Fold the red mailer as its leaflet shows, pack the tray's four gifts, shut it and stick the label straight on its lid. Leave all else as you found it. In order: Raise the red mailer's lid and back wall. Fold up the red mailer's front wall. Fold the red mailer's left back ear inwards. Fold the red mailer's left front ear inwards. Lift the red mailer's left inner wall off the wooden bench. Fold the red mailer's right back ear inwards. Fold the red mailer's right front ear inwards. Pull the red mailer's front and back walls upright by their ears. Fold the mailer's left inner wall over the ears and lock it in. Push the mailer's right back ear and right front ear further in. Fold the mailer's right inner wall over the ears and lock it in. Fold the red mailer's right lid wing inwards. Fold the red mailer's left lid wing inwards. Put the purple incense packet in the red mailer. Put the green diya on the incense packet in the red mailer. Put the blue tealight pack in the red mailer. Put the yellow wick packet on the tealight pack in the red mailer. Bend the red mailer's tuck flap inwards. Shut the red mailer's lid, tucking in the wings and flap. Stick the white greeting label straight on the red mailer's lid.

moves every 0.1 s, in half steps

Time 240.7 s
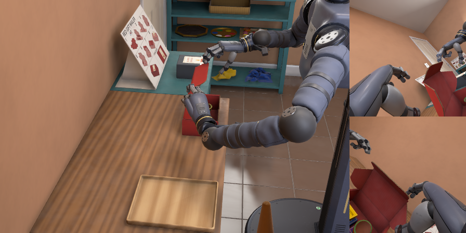C531 R541689671443580484424441474076t515502624i524593625m506593625r490540566l479539559e638681746 L517692599471543585514590459072t515497624i524410626m506410626r490460566l479461559e580654501

R500502564498458480500
R485506554485464503500
R475508544475466521500
R469510542471464530500
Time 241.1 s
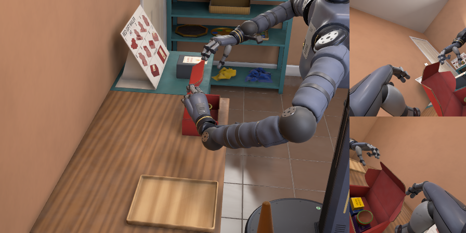C531 R539690682450578462434438457076t515502624i524592626m506593625r490540566l479539559e640654760 L517692599471543585514590459072t515497624i524410626m506410626r490460566l479461559e580654501

R464508545467464535500e470494502
R462510544466462536500
R463514542466458536500
R470512535472464531500
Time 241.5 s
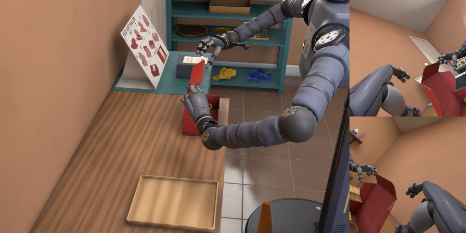C531 R530691691448550431468413462076t515502624i524592626m506593625r490540566l479539559e630659758 L517692599471543585514590459072t515497624i524410626m506410626r490460566l479461559e580654501

R487508516486480514500
hold
hold
hold
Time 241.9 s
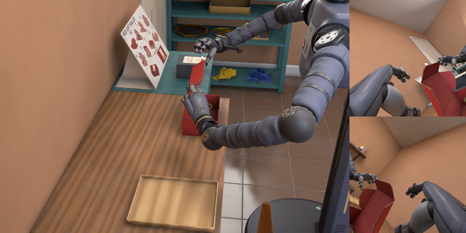C531 R529692693451542424477409465076t515502624i524592626m506593625r490540566l479539559e625664755 L517692599471543585514590459072t515497624i524410626m506410626r490460566l479461559e580654501

R494496454502502501500t500503500m500499500 L508494545503500500500
R487492410t500510500i500496500m500495499r500500499l500500499 L513490585
R492496414t500504500i500499500m500498500r499500500l500500501 L512494581
R495500439t500511500i500494500m500494500r500500498l500500499 L509500559
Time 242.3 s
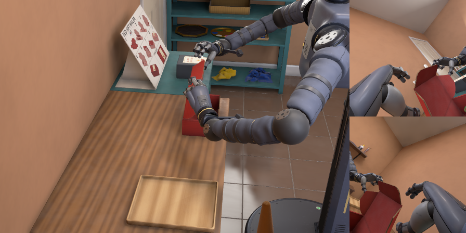C531 R527691679451543424477410464066t515508624i524590626m506589625r490540565l479539559e623668753 L519691612471542586514591460072t515497624i524410626m506410626r490460566l479461559e577658505

R499502453t500496500i500500499m500501500r500500501l500500501 L509504546
R500502459t500495500i500501500m500501500 L509504540
R498504465t500492500i500502500 L506504533
R497508472499500494500t501494500 L506506528501500493500t500499500
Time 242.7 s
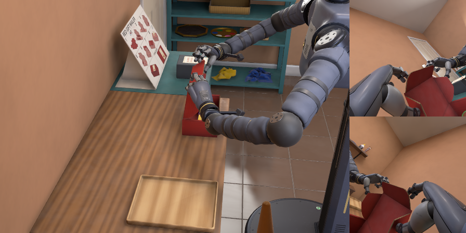C531 R527691670450543424477410464070t514505624i524590625m506590625r490540566l478539560e620671751 L521692621471542586514591460072t515497624i524410626m506410626r490460566l479461559e574663509

R505510478496500461500 L508508519497500459500
R511510486491500434500 L512510510493500435500
R507514495495500471500 L507514503497498472500
R496518499501500524500t502500500 L496518502502498522500
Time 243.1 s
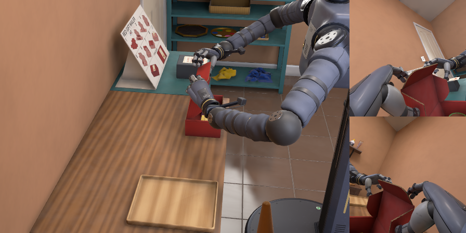C531 R528694667464552423453418467074t515501624i524590625m506590625r490540566l478539560e619668752 L523694624483551584538582458071t514496624i524410626m506410626r490460566l479461559e574662509

R489520501505500545500t502501500 L489520501505500545500t501499500
R489518501506500546500t501502500 L489518501505500548500
R501518498504500539500t499504500i500497500m500498500l501500499 L504518501504500539500t501499500
R518516497503500531500t499509501i500493501m500496500r500500498l501500498 L518516499503500531500i499503500
